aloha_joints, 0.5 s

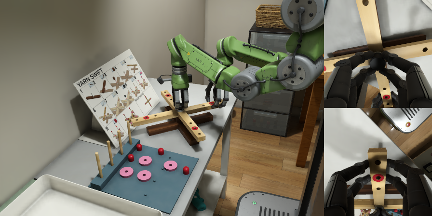R joints -21 -36 46 100 47 -124 -65, 367 -69 75, 15 13 -98, -65 76 0, 27, tips 18 -21 146, 18 21 146, -18 21 146, -18 -21 146. L joints -21 -2 49 63 55 -142 -166, 491 37 104, 0 0 -100, 47 -88 0, 15, tips 19 14 146, 18 -16 146, -18 -11 145, -18 9 145. Torso joints 737. Base. Camera 143 1050 703, 34 -80 -49, -93 -36 -5
[-0.373, -0.040, 0.862, 1.093, 0.962, -2.470, -2.890, 0.12, 0.019, 0.014, 0.146, 0.018, -0.016, 0.146, -0.018, -0.011, 0.145, -0.018, 0.009, 0.145, -0.374, -0.623, 0.809, 1.747, 0.820, -2.168, -1.129, 0.21, 0.018, -0.021, 0.146, 0.018, 0.021, 0.146, -0.018, 0.021, 0.146, -0.018, -0.021, 0.146, 0.737, 0.000, 0.000, 0.000]

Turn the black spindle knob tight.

[-0.372, -0.082, 0.970, 0.990, 0.913, -2.402, -2.326, 0.22, 0.018, 0.022, 0.146, 0.018, -0.023, 0.146, -0.018, -0.021, 0.146, -0.018, 0.021, 0.146, -0.374, -0.624, 0.809, 1.749, 0.820, -2.168, -1.129, 0.09, 0.018, -0.009, 0.142, 0.019, 0.003, 0.139, -0.017, 0.003, 0.139, -0.017, -0.004, 0.140, 0.737, 0.000, 0.000, 0.000]
